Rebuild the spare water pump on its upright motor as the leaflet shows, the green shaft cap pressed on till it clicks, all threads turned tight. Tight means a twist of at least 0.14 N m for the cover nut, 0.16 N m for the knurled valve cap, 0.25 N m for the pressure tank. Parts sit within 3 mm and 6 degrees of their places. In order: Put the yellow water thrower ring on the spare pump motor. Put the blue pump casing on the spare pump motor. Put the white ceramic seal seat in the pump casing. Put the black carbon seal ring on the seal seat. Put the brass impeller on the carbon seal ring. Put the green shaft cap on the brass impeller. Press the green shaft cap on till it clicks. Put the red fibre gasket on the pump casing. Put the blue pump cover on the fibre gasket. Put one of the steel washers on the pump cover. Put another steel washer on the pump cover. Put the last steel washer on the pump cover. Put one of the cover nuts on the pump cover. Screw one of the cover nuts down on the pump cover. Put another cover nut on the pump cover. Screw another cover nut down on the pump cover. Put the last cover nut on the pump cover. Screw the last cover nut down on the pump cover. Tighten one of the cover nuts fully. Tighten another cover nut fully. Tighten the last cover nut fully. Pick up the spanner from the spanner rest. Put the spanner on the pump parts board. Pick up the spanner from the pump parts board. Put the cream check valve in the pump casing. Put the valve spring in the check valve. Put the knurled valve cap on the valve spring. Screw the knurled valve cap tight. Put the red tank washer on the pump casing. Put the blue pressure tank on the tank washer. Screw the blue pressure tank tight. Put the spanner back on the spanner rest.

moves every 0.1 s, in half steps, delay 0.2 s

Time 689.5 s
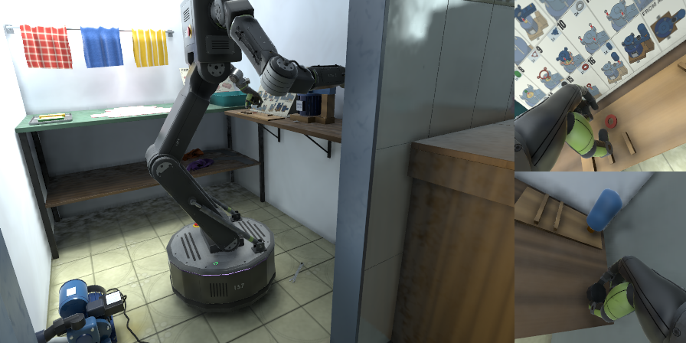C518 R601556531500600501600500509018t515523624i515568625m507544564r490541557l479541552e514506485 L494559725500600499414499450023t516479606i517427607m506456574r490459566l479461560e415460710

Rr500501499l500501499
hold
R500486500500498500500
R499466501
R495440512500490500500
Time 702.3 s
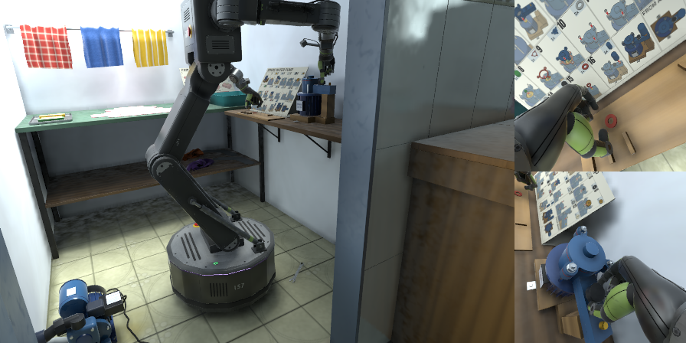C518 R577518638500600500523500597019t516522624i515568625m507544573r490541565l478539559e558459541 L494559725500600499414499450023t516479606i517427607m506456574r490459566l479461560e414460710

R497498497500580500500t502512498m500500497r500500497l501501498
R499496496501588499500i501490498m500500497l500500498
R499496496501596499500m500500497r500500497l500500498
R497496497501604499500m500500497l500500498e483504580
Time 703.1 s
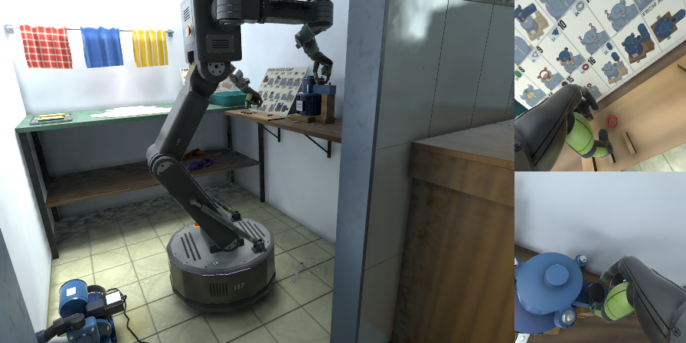C518 R577518637500600501600500505018t513523625i515567625m507543566r491541558l479540553e553458562 L494559725500600499414499450023t516479606i517427607m506456574r490459566l479461560e415460710

R499496499500504500500t501498500i500502500
R500496497499446501500t502496500i500504500
R502498496499406501500t502494500i500507500m500500502r500500502l500500501e531484427
R502500496499390501500m500500505l500500502
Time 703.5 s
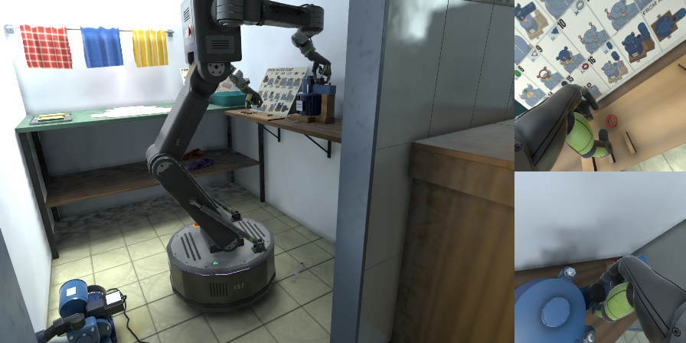C518 R577518638500600501598500480020t513521625i515569626m507543566r491540559l479540553e552458564 L494559725500600499414499450023t516479606i517427607m506456574r490459566l479461560e415460710

R500500497499388501500t501498500m500500506r500498503
R499502499499394501500t501500500m499500505r500499503e515498427
R497500500500400500500t501507500i500494500m499500504r499500505l501500505e510480448
R497498500501412501500e506478468
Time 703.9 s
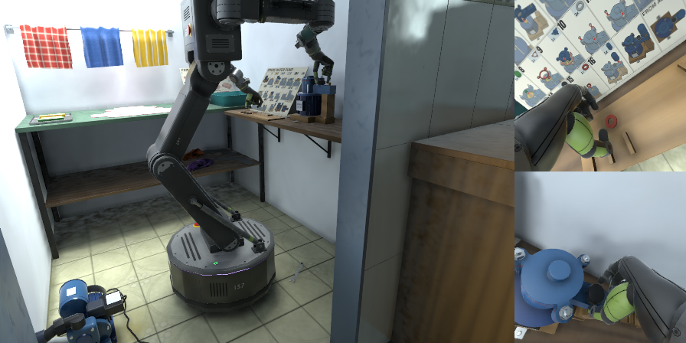C518 R577518638500600499584501555028t514517625i515576626m507543571r491539561l478540555e558456546 L494559725500600499414499450023t516479606i517427607m506456574r490459566l479461560e415460710

R499496499501424501500i500493500
R500496497501430501500t500501499i500498499l500500501
R501496499501450501500t500505499i501495499m500501499r500500499l500500499
Rt500509498i501491498m500500497r500500497l500500497
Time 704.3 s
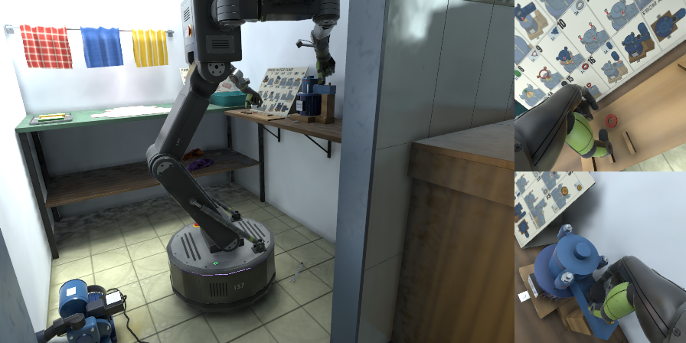C518 R577518638500600499536501593020t515522625i515570626m506543574r490540566l479539560e558455541 L494559725500600499414499450023t516479606i517427607m506456574r490459566l479461560e414460710

R499498499501516501500t500510498i501491498
R497498497500550500500m500500497r500500497l501500497e500504503
R497498497501566499500t501511498i501491498m500500497r500500497l501501498e498522504
R499498496501576499500t502511498m500500497l501501498
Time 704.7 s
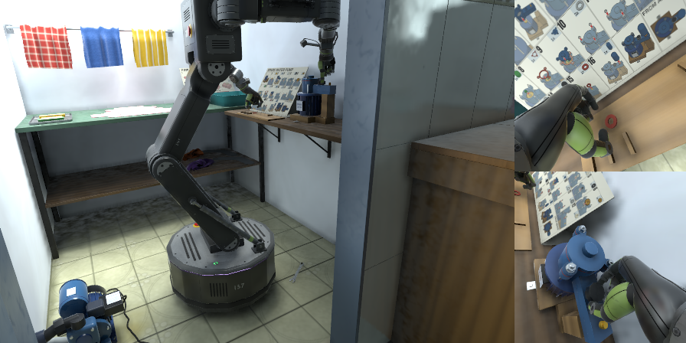C518 R577517638499600499531501595018t515523624i516568625m506543571r490540563l479540557e558456541 L494559725500600499414499450023t516479606i517427607m506456574r490459566l479461560e414460710

R499496496501586499500i501490498m500500497r500500497l500500498
R497498497501596499500m500500497l500500498
R497496497501604499500t503511498m500500497r500501497l500500498
R497496497501610499500e477502591
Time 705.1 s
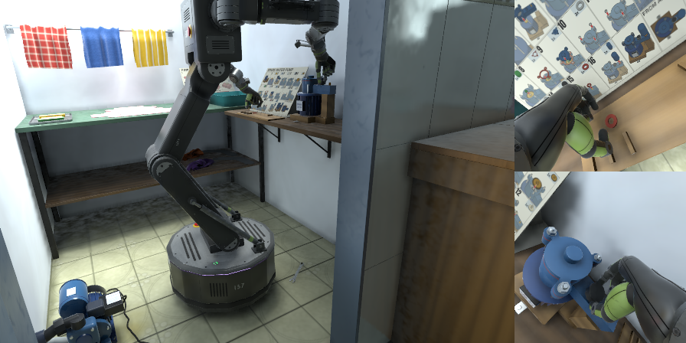C518 R577518638500600500579500562017t514523624i516568625m506543568r490540560l479540554e557459547 L494559725500600499414499450023t516479606i517427607m506456574r490459566l479461560e414460710

R497496500501612499500t504512498m500500497r500501498l500501498
R496496498500600500500
R496496498499558499500
R497496500499520499500m500502499r500501499l500501499
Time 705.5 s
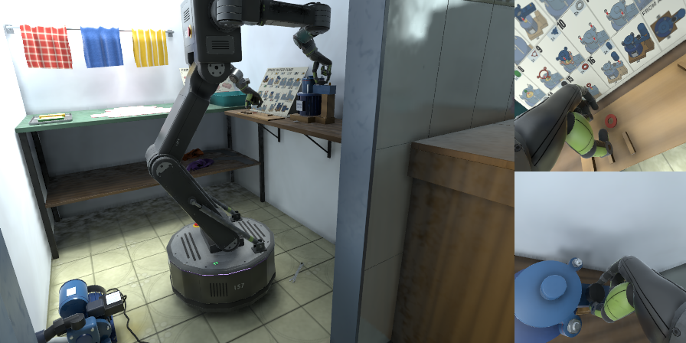C518 R577518637500600501599500488018t513523624i515567625m506543564r490541558l478541552e552461565 L494559725500600499414499450023t516479606i517427607m506456574r490459566l479461560e414460710

R499496499
hold
Rt503507499i500493499
R500496500499502501500t500502500i500498500m500499500
